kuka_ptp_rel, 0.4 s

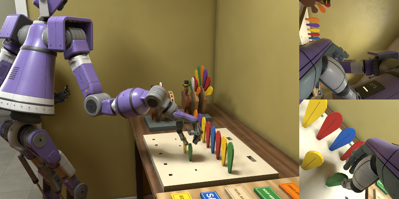R joints 14 25 87 84 28 -68 -45, 114 -740 108, -6 -23 -97, 72 -69 12, 19, tips 15 30 124, 24 64 125, 6 64 125, -10 40 66. L joints -13 22 -18 106 134 -88 5, 104 34 236, -57 -44 70, -57 82 5, 96, tips 15 12 123, 21 -106 124, 4 -106 125, -13 -107 122. Torso joints 480. Base. Camera -870 -1258 583, 78 56 -27, 58 -82 -3

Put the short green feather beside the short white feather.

R: PTP_REL {A1 0.17, A2 -0.79, A3 -0.23, A4 -3.28, A5 0.53, A6 3.65, A7 -1.96}
R: GRIP(7.7)
R: SET_thumb({thumb_x -0.1, thumb_y 4.2, thumb_z 0.0})
R: SET_index({index_x 0.0, index_y -6.9, index_z 0.0})
R: SET_middle({middle_x 0.0, middle_y -8.6, middle_z 0.6})
L: PTP_REL {A1 0.01, A2 -0.03, A3 -0.03, A4 -0.20, A5 0.01, A6 -0.07, A7 -0.07}
